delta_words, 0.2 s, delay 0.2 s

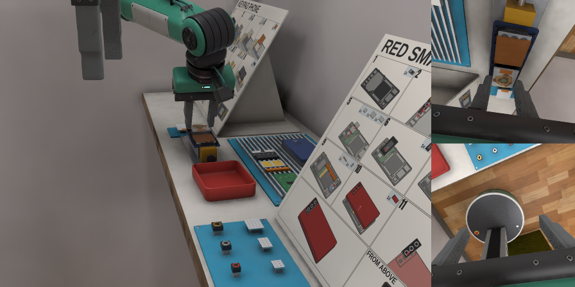R -125 99 576, 0 100 0, 2 0 -100, 110. L -32 297 990, -9 89 44, -98 0 -21, 34. Camera 356, 0 33 94, 100 0 0

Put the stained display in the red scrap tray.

R right 0 L right 11 up 13 near 50 ccw 1 close 3
